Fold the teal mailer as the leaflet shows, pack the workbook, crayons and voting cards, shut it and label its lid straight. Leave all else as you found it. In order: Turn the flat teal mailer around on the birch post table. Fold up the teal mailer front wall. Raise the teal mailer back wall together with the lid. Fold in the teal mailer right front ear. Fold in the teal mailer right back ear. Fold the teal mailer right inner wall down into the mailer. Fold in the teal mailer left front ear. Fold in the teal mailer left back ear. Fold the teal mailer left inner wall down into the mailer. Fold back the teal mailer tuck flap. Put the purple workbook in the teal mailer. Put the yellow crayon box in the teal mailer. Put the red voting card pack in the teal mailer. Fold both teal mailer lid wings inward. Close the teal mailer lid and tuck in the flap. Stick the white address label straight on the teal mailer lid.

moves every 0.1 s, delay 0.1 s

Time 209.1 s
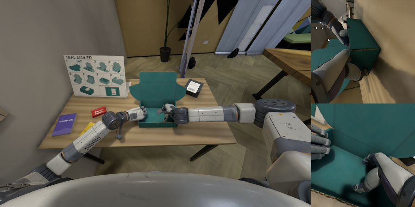C551 R514646348474596505502496600080t518498624i521593626m504594624r489594621l472596606e604575305 L474643350504569572400506499006t519461623i521441623m505440623r487439621l473438609e393614258 E500552

L504518502502500500500t499481492i500504498m499500500
L504519502
L504521502
L504522503i499504499
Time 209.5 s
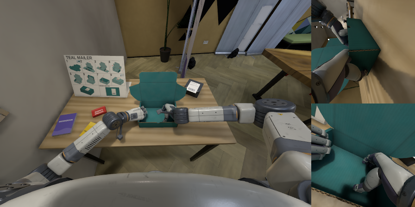C551 R514646348474596505502496600080t518499624i521593626m504595624r489594621l472596606e604575306 L474644350504570572400507498006t517461623i521442623m504440623r487439621l473438609e394614259 E500552

hold
hold
L502511504503501502500t501486495i500502499r501502500
L500501504501502503500t501495499i500501500r500501500e500500499
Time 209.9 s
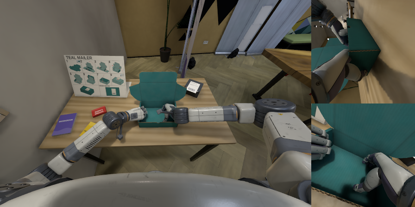C551 R514646348474596505502496600080t518499624i521593626m504595624r489594621l472596606e604575306 L474644350503571570400506498006t515461623i520442623m504440623r487439621l473438609e393614259 E500552

L501496505497502502500t501501500i500499500m500499500r500499500l500499500
L502492504491501501500t500504500i500498500m500497500r500497500l500496500
L502490503487501501500t499505500i500496500m500495500r500494500l500494500
L501491502485501502500t499522500i501480501m500483501r500485500l500486501
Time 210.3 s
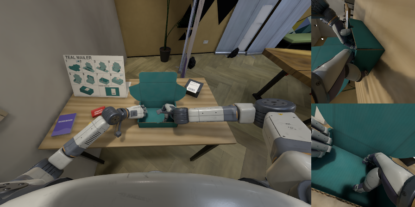C551 R514646348474596505502496600080t518498624i521593626m504594624r489594621l472596606e604575305 L474641349503578562400504499011t516464623i520440623m504438623r487437621l473435609e393613262 E500552

L500491502483500502500t499532500i501473502m500476502r500479501l498477500
L501491502483500502500t499526501l500481500
L501490502483500501500m500488500r500487500
L500489502483500501500i500496500m500495500r500492499
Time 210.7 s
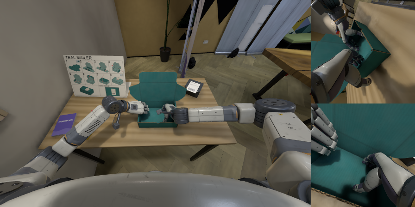C551 R514646348474596505502496600080t518498624i521593626m504594624r489594621l472596606e604575305 L474636348500592539400501499067t515495625i521413625m504413625r487415622l473411609e395609275 E500552

L500486502483500501500l500497499
L501484502483500500500
L501483502483500500500
L500483503483500500500
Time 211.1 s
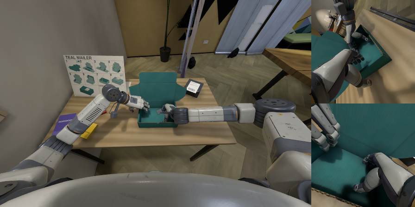C551 R514646348474596505502496600080t518498624i521593626m504594624r489594621l472596606e604575305 L474629347500599516400500499070t515496625i521411625m504411625r487410622l473408608e398605285 E500552

L500486503486500500500
L500490503490500500500
hold
L501500503498500500500
